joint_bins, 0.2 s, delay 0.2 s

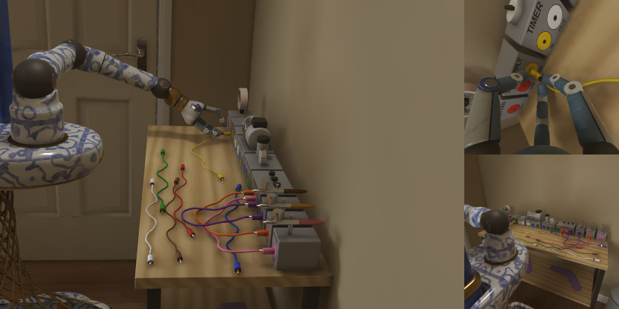R joints -89 87 -67 85 45 17 -134, 601 375 41, 81 -11 -57, -57 7 -82, 17, tips 0 -32 146, 12 3 148, -3 3 148. Torso joints 532. Base. Camera 405 -1501 660, 13 93 -35, 99 -11 6

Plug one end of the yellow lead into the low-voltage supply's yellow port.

128 128 127 127 128 130 129 3 128 128 128 128 128 128 128 128 128 128 128 128 128
